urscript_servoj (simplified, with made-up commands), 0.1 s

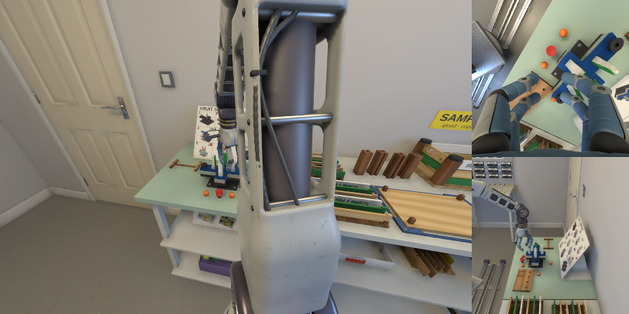R joints 41 11 116 0 53 -16, 645 -297 159, 0 -1 -100, 91 -42 1, 34, tips 19 -25 146, 18 26 146, -18 24 146, -18 -25 146. Torso joints 315. Base. Head -52 31. Camera 295 119 511, 52 -68 -51, -79 -61 0
servoj([0.7229, 0.1945, 2.0224, -0.0069, 0.9173, -0.2809])
rq_move(185)
set_thumb([0.019, -0.025, 0.146])
set_index([0.018, 0.026, 0.146])
set_middle([-0.018, 0.024, 0.146])
set_ring([-0.018, -0.025, 0.146])
set_torso([0.315])
set_base([0.000, 0.000, 0.0000])
set_head([-0.9152, 0.5405])

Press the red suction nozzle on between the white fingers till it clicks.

servoj([0.6757, 0.1815, 2.0530, -0.0024, 0.9038, -0.5508])
set_thumb([0.019, -0.026, 0.146])
set_index([0.018, 0.026, 0.147])
set_base([0.000, 0.000, 0.0004])
